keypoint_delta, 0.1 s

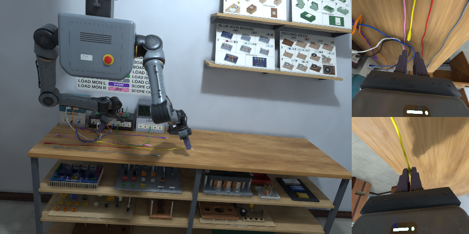R 158 676 1450, 42 91 -6, 14 0 99, 10. L -407 654 1518, -43 90 4, -10 0 -99, 20. Base. Camera 1549, 4 32 95, 99 -11 0

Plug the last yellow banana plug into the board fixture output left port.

R542500474501500506499500486 L542503503501500499501500499 B500500500
